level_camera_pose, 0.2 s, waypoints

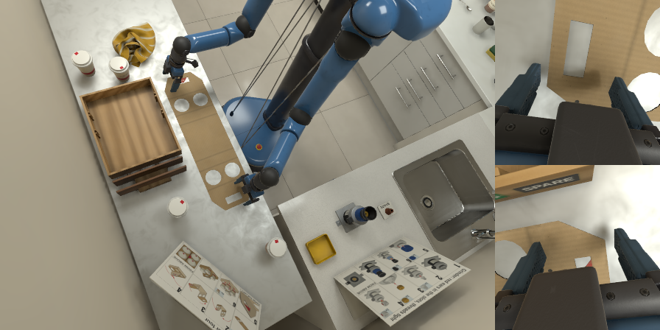R -136 1233 773, -27 95 -16, -42 3 91, 94. L 219 1233 246, -30 95 -10, -42 -4 91, 94. Base. Camera 2145, 18 94 29, 98 -19 0
R466808443473595484458503591094 L555808312470595490458496591094 B500500500

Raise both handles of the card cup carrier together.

R466812442474595484459504591094 L555812312470595490459497591094
